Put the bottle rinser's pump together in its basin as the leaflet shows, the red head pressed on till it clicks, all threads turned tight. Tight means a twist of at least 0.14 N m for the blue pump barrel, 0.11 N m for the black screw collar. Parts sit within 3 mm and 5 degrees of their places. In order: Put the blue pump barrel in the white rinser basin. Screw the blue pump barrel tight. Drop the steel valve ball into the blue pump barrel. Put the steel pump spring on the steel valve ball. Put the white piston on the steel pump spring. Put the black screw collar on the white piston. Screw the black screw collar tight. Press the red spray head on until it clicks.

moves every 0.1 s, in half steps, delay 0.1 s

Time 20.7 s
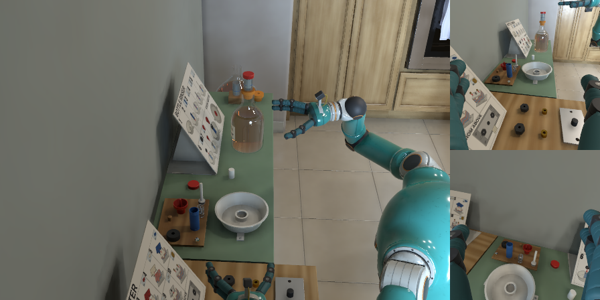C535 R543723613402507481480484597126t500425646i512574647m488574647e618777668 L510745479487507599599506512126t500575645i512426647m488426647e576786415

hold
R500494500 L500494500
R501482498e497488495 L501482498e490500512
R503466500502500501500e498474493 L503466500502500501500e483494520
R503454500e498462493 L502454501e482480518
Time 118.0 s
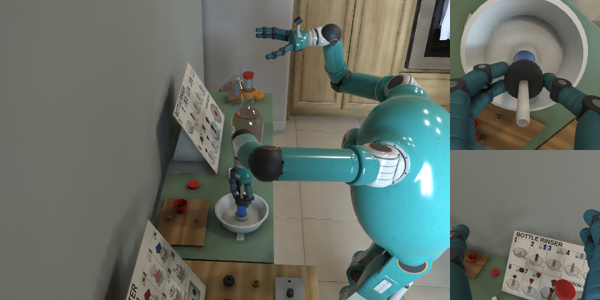C535 R531693687402508481480484597126t500425646i512574647m488574647e611751732 L513793603500600500547500412037t500527645i512474647m488473646e527706534

L500500497500498500500t500489497i500509498m500509498
Lt500496499i500503499m500503499
L500500497500496500500t500501500i500499500m500499500
L500500497500488500500t500502500i500498500m500498500
L500500500500450500500t500504500i500497500m500497500e500492506
L500500500500410500500t500504500i500497500m500497500
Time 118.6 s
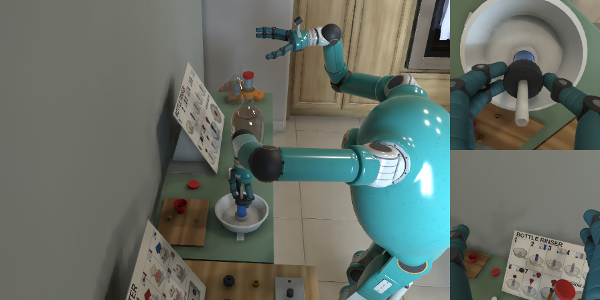C535 R531693687402508481480484597126t500425646i512574647m488574647e611751732 L513793602500600500551500414040t500529646i512472647m488471647e527706534

L500500500500392500500
L500500500500388500500i500498500m500499500e500492506
L499500502500388500500
L500500503502388501500
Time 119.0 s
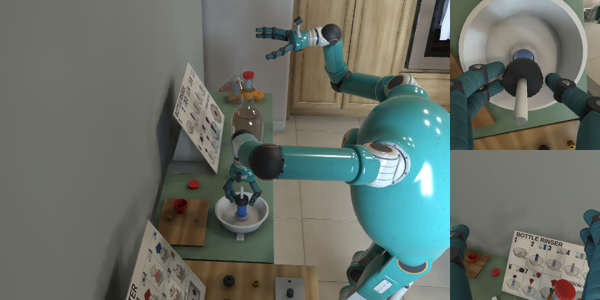C535 R531693687402508481480484597126t500425646i512574647m488574647e611751732 L513793602500600500596500472047t500532646i512469647m488468647e527705535

L500500503502388501500e500492506
L500500500500388500500
L500500500500388500500
L499500502500390500500e502490504
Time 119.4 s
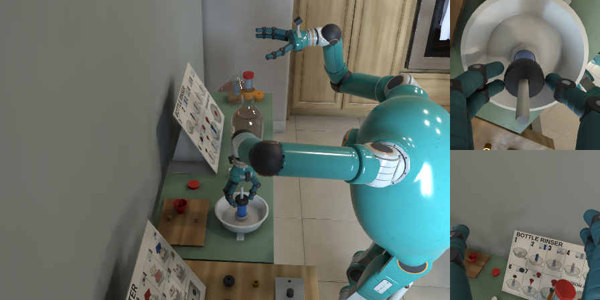C535 R531693687402508481480484597126t500425646i512574647m488574647e611751732 L513793603500600500584500554047t500532646i512468647m488468647e527703536

L499500502500390500500
L499498502500388500500
L500500500500388500500e502490504
L498500499502388501500
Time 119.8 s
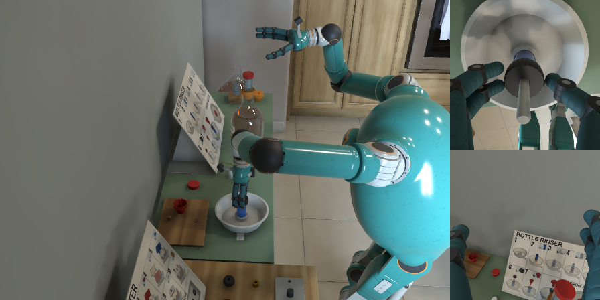C535 R531693687402508481480484597126t500425646i512574647m488574647e611751732 L512793603500600500515500599047t500532646i512468647m488468647e527702537

L498500499500388500500
L500500500500388500500e501490508
L500500500500388500500
L501500498500390500500
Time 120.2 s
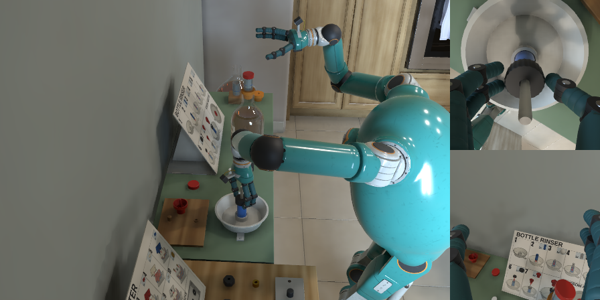C535 R531693687402508481480484597126t500425646i512574647m488574647e611751732 L512793603500600500435500576047t500532646i512468647m488468647e528700538

L498500499500388500500e503486505
L498500499500388500500
L500500500500388500500
L501500498500396500500
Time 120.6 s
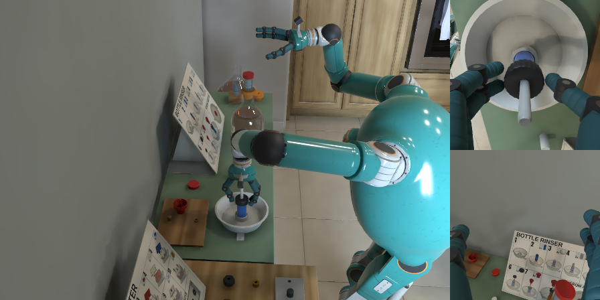C535 R531693687402508481480484597126t500425646i512574647m488574647e611751732 L512793603500600500401500512047t500532646i512468647m488468647e528697539

L501500498500436500500
L500500500500478500500
hold
hold
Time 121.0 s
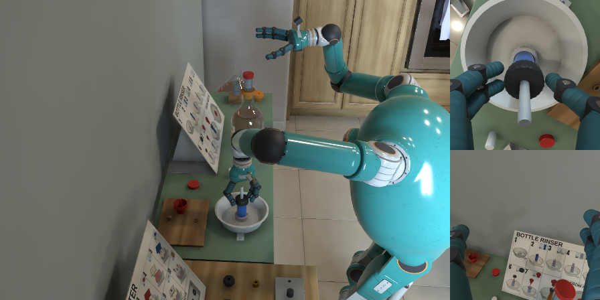C535 R531693687402508481480484597126t500425646i512574647m488574647e611751732 L512793602500600500412500453047t500532646i512468647m488468647e529696540

L500500500500502500500t500495500i500505500m500505500
hold
L500500500500504500500t500495500i500505500m500505500
L500500500500512500500t500499500i500505500m500501500
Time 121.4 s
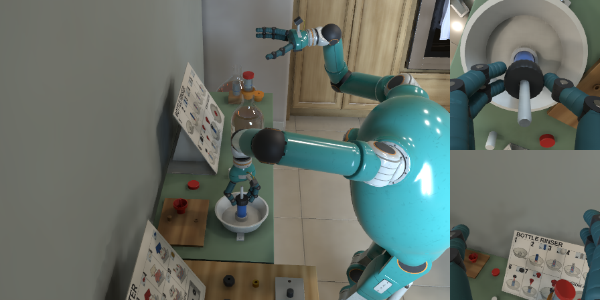C535 R531693687402508481480484597126t500425646i512574647m488574647e611751732 L512793602500600500411500454040t500529646i512472647m488471647e528696540

L500500500500544500500i500501500e500500500
L500500500500578500500t500494498i500504499m500505499
L499500502500596500500t500488497i500508498m500509498
L500500500500602500500t500484495i500511497m500512497e498508496
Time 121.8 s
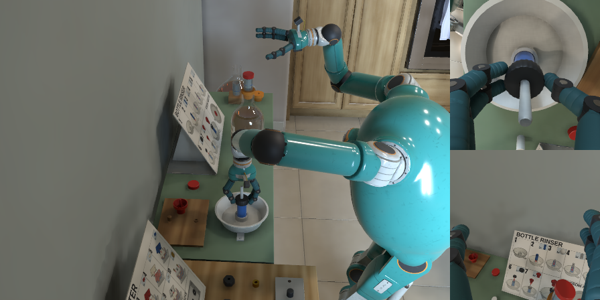C535 R531693687402508481480484597126t500425646i512574647m488574647e611751732 L512793602500600500400500494039t500529645i512473647m488472647e528697539

L502500501500604500500m500511497
L502500501500604500500i500511497m500511497
L502500501500604500500t500485496
L503500500500602500500e500504497
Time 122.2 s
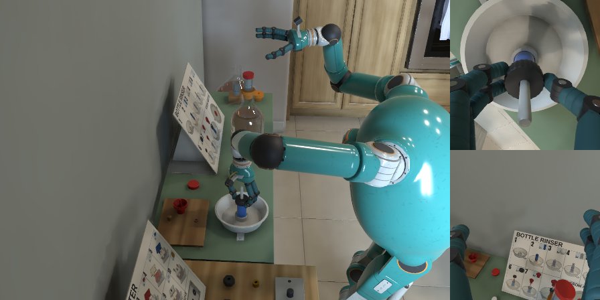C535 R531693687402508481480484597126t500425646i512574647m488574647e611751732 L512793603500600500426500567037t500528645i512474647m488473646e528699538

L503500500500602500500
L504500501500604500500
L503500500498604499500
L503500500498604499500e498504499
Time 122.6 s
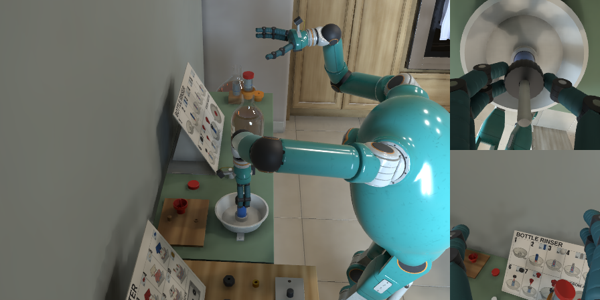C535 R531693687402508481480484597126t500425646i512574647m488574647e611751732 L512793603500600500495500600037t500528645i512474647m488473646e528701537

L504500498500604500500
L504500498500604500500
L503500497500604500500
L503500497500602500500e501502496
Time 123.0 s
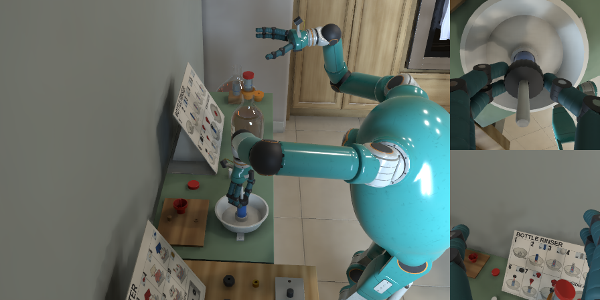C535 R531693687402508481480484597126t500425646i512574647m488574647e610751732 L512793603500600500568500574037t500527645i512474647m488473646e527703536

L503500497498602499500
L503500497497600500500
L503500497500584500500
L501500496500566500500
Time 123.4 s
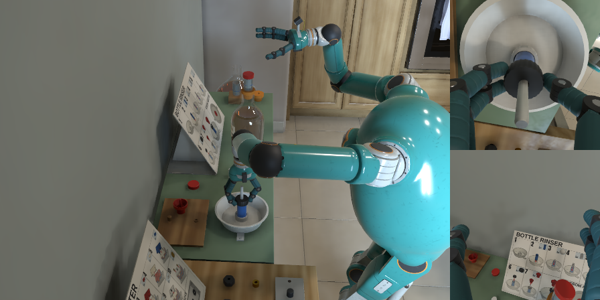C535 R531693687402508481480484597126t500425646i512574647m488574647e611751732 L513794603500600500600500508037t500527645i512473647m488473646e527704536

L501500496500544500500e501496498
L500500497498526499500
L500500497498514499500
hold
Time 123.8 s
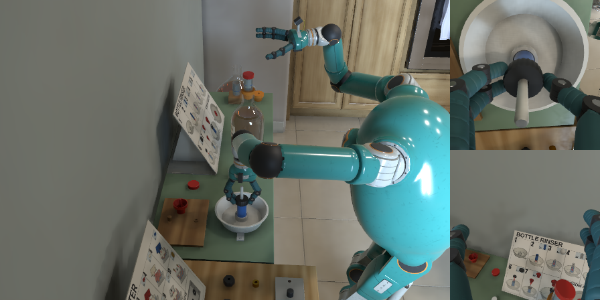C535 R531693687402508481480484597126t500425646i512574647m488574647e611751732 L513794603500600500598500479037t500527645i512473647m488473646e527704535

hold
L500500500500512500500
L500500500500524500500
L500500500500526500500i500513497
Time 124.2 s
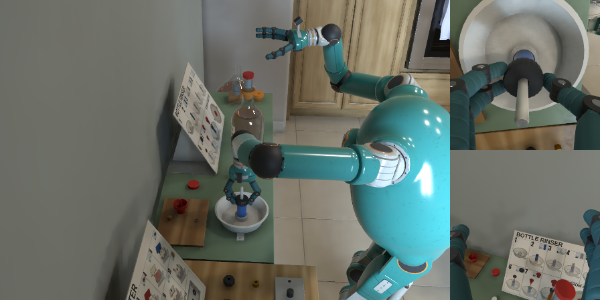C535 R531693687402508481480484597126t500425646i512574647m488574647e611751732 L513794602500600500596499472037t500527645i512473647m488474646e527705535

L502500501500522500500
hold
hold
Lt500489497i500510497m500507498
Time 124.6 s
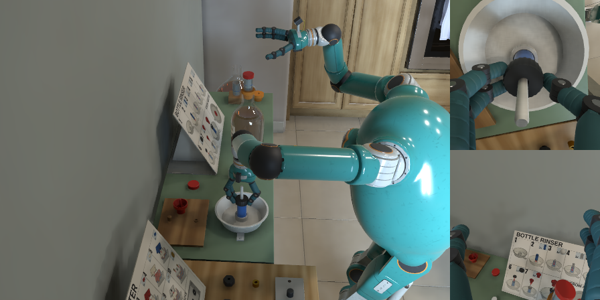C535 R531693687402508481480484597126t500425646i512574647m488574647e611751732 L513794602500600500592500462037t500527645i512472647m488473646e527705535

Lt500496499i500504499m500502499
L502498501t500501500i500499500m500499500
L502496501t500502500i500498500m500498500
L500484500t500503500i500497500m500497500
L500464500500504500500t500504500i500496500m500497500
L500432500500508500500t500510500i500492500m500490500
L493410502500514500500m500492500
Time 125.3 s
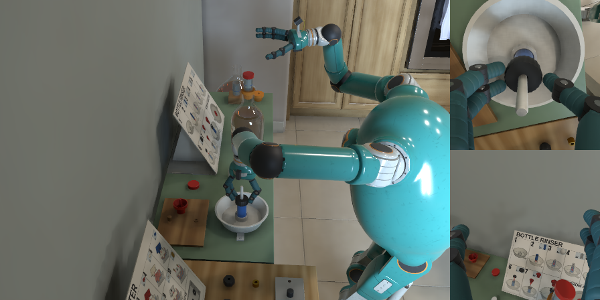C535 R531693687402508481480484597126t500425646i512574647m488574647e611751732 L513790602500600500592500460044t500530645i512469647m488470646e528703534

L472416511500526500500e509466505
L448438521500534500500
L424478527500536500500
L406514530500532500500
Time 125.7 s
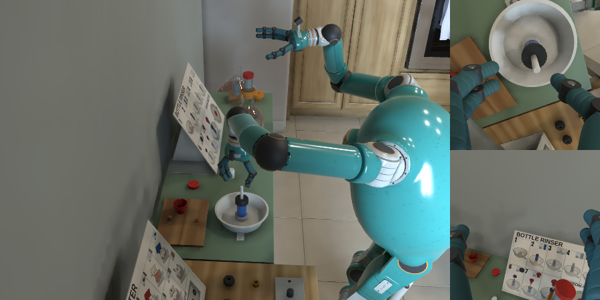C535 R531693687402508481480484597126t500425646i512574647m488574647e610751732 L507772605500600500583500444059t500539645i512463647m488462646e529697535

L395532524499512502500
L394534517499490502500
L400532509499470502500e487534565
L407530502500454503500
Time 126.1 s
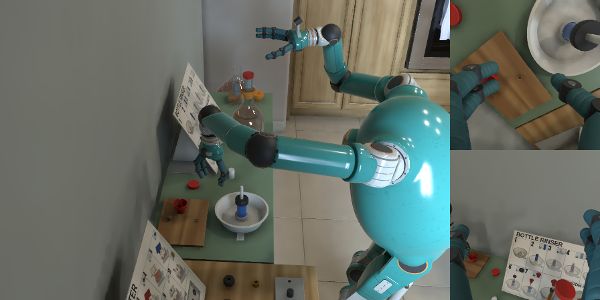C535 R531693687402508481480484597126t500425646i512574647m488574647e610751732 L485777610501600500577499436059t500539645i512462647m488462646e524705548

L415528495500446503500
L421532491500446503500
L437540491500454503500
L457554495500462503500
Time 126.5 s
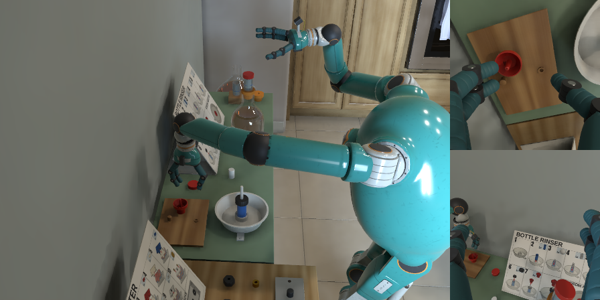C535 R531693687402508481480484597126t500425646i512574647m488574647e611751732 L466784610501600500595499469060t500539645i512462647m488462646e523714563

L477554496500476503500
L490538499499490502500
L497520500499496502500
L500508500
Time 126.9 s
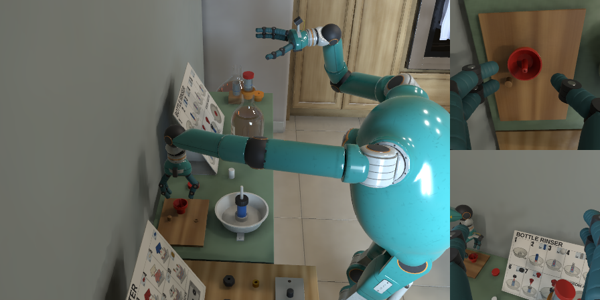C535 R531693687402508481480484597126t500425646i512574647m488574647e610751732 L460794609501600500599499487060t500539645i512462647m488462646e523724571

hold
hold
L502506501
L503516503
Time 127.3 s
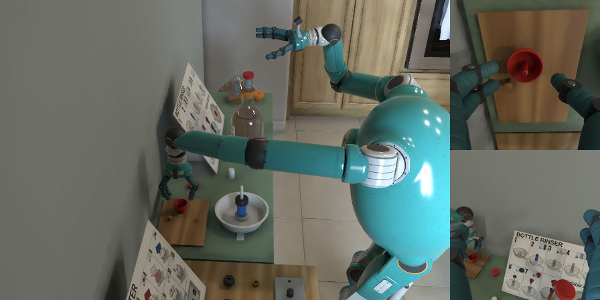C535 R531693687402508481480484597126t500425646i512574647m488574647e611751732 L460795609500600500599500488060t500539645i512462647m488462646e523724571

L502528501
L502536501
L502534501
L500524500
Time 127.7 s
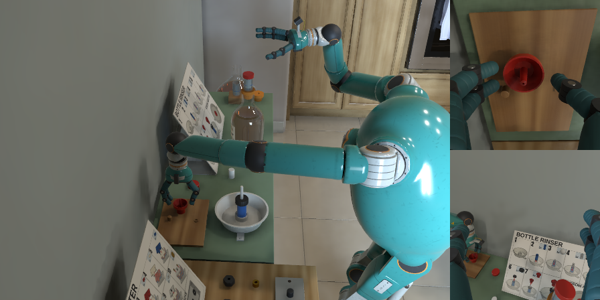C535 R531693687402508481480484597126t500425646i512574647m488574647e611751732 L461802609500600500599500488060t500539645i512462647m488462646e523727571

L498512499
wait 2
Lt500496500i500504500m500504500
Lt500495500i500505500m500505500
Lt500495500i500505500
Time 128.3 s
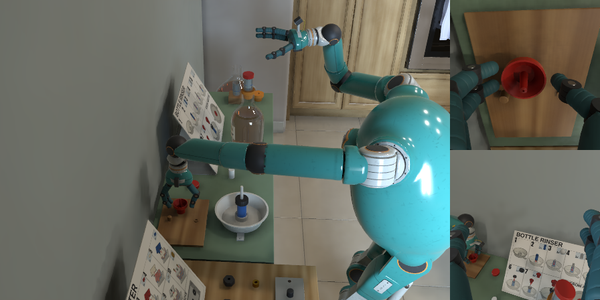C535 R531693687402508481480484597126t500425646i512574647m488574647e611751732 L460804609500600500599500488059t500538645i512463647m488463646e524729572

Lt500495500i500505500m500505500
Lt500495500i500505500m500505500
Lt500495500i500505500
Lt500495500i500506500m500505500
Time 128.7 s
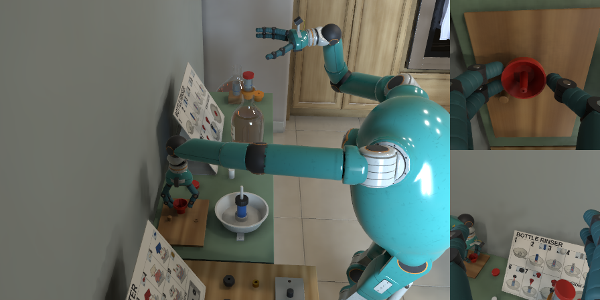C535 R531693687402508481480484597126t500425646i512574647m488574647e611751732 L460804609500600500599500488047t500532645i512469647m488468646e524729572

Lt500499500i500501500m500500501
Lt500490498i500507498m500506499
Lt500481494i500514496m500513497
L500498500t500475491i500520494m500519494
L500484500m500518495
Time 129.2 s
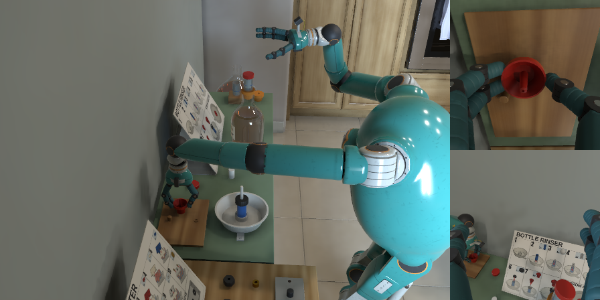C535 R531693687402508481480484597126t500425646i512574647m488574647e611751732 L460804609500600500599500488042t500530646i512470647m488471647e524729572

L503466500500502500500t500476492i500521494m500519495
L514438499500508500500
L529416496500516500500
L551414493500522500500
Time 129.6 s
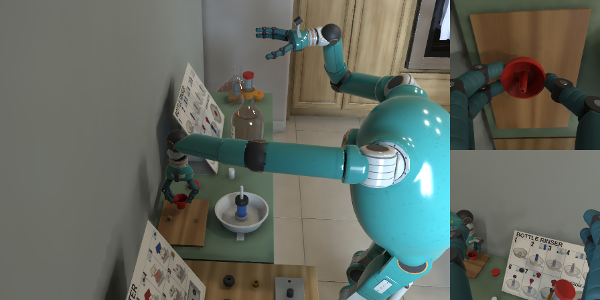C535 R531693687402508481480484597126t500425646i512574647m488574647e611751732 L462796609500600500599500485041t500529645i512470647m488471646e523723568

L570426492501526498500e508424420
L583436489500530497500e514430425
L588440489500532497500
L591446489500532497500
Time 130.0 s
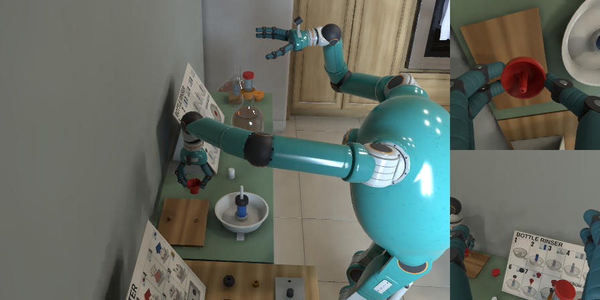C535 R531693687402508481480484597126t500425646i512574647m488574647e611751732 L476779607499600500594501466041t500529645i512470647m488471646e524706551

L593448490500534497500
L597456488500532497500
L600462488498528499500e524468450
L593480490498522499500e520478462
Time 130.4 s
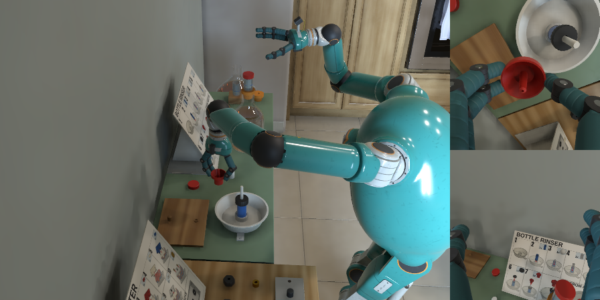C535 R531693687402508481480484597126t500425646i512574647m488574647e610751732 L496767604499600500583501444041t500529645i512470647m488471646e529698537

L577502492500518497500e514486475
L546520495500510497500e505498488
L517524499500504497500
L502516501
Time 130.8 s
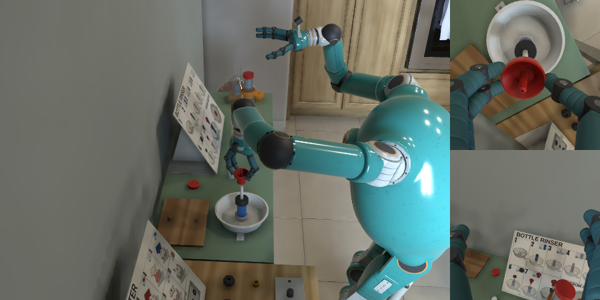C535 R531693687402508481480484597126t500425646i512574647m488574647e611751732 L512767602499600500575501433041t500529645i512470647m488471646e532694531

L499506502
hold
hold
hold
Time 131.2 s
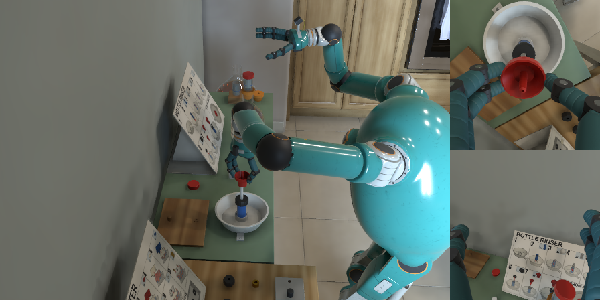C535 R531693687402508481480484597126t500425646i512574647m488574647e610751732 L513769602500600500574500433041t500529645i512470647m488471646e531695531

hold
L498502499
L498506499
L498510499
L500512500
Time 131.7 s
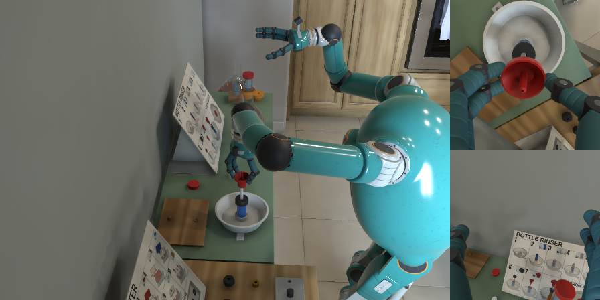C535 R531693687402508481480484597126t500425646i512574647m488574647e610751732 L512770602500600500574500433041t500529645i512470647m488471646e531695531

L500512500
L500512500
L500512500
L501514498
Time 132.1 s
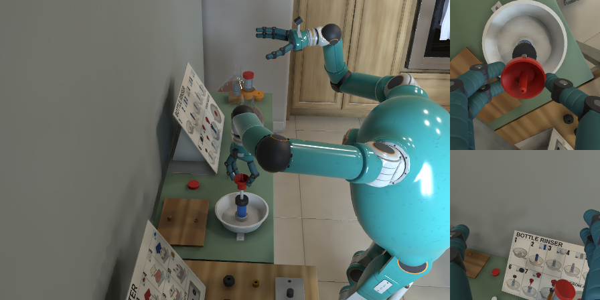C535 R531693687402508481480484597126t500425646i512574647m488574647e610751732 L512772602500600500574500433041t500529645i512470647m488471646e531696531

L501518498
L500516500
L501520498
L501522498
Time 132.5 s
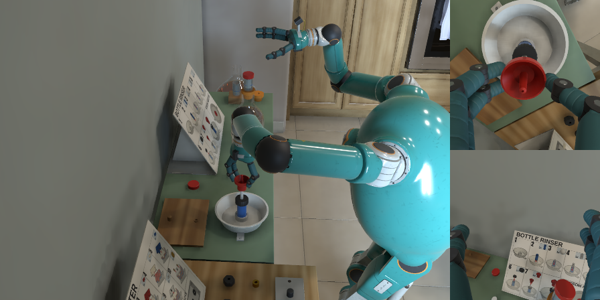C535 R531693687402508481480484597126t500425646i512574647m488574647e611751732 L512773603500600500574501433041t500529645i512471646m488471646e531697532

L500522497
hold
hold
L501504498
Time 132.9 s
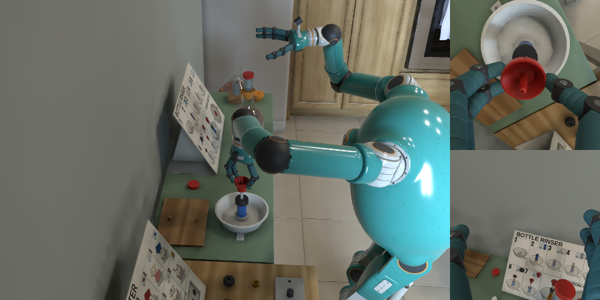C535 R531693687402508481480484597126t500425646i512574647m488574647e611751732 L512774603500600500574501433041t500529645i512471646m488472646e530698532

L501492498
L501484498
L500476500
L500478500
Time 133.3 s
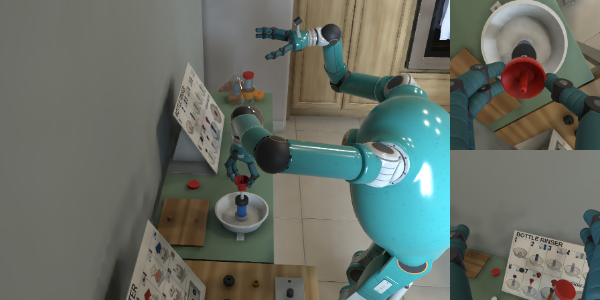C535 R531693687402508481480484597126t500425646i512574647m488574647e610751732 L512772602500600500574500433041t500529645i512471646m488471646e530697531

L500484500
L500490500
L500494500
L500496500
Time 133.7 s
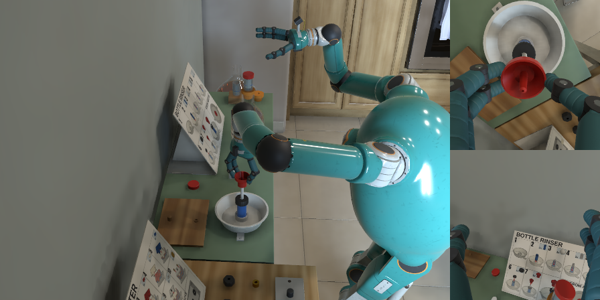C535 R531693687402508481480484597126t500425646i512574647m488574647e610751732 L513769602500600500574500433041t500529645i512471646m488471646e531696531

hold
hold
L500506500
L500514500
L500520500
